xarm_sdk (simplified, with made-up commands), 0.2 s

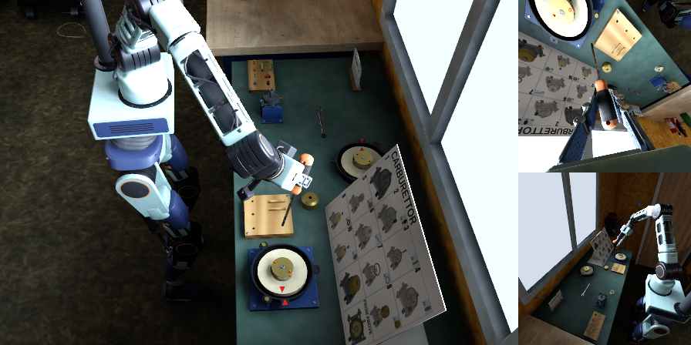R 401 -386 266, 40 42 -81, -73 69 -1, 32. Camera 252 -1069 1160, 6 62 -78, 99 -10 -1
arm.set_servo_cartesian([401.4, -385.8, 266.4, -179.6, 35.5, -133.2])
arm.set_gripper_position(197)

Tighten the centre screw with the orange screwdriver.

arm.set_servo_cartesian([382.5, -434.4, 273.9, -179.6, 44.9, -138.1])
arm.set_gripper_position(121)
